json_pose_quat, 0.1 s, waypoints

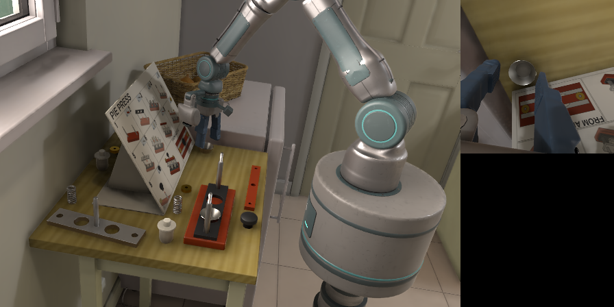R 516 -212 41, 5 7 -100, 49 86 9, 64. Base. Camera 348 1070 710, 5 -88 -47, -99 -11 11
{"arm": {"position": [0.516, -0.212, 0.041], "rotation": [0.016, 0.256, 0.966, 0.042], "gripper": 0.064}, "base": [0.000, 0.000, 0.000]}

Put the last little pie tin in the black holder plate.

{"arm": {"position": [0.515, -0.213, 0.023], "rotation": [0.018, 0.257, 0.965, 0.043]}}
